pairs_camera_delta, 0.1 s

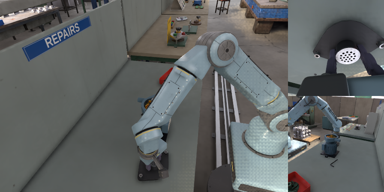R 20 267 671, 5 80 60, 72 -44 53, 46. Camera 648, -6 -79 -61

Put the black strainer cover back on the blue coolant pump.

position x=+0 y=-4 z=-3 rotation rx=+0.0 ry=+0.0 rz=+0.0 grip=-16
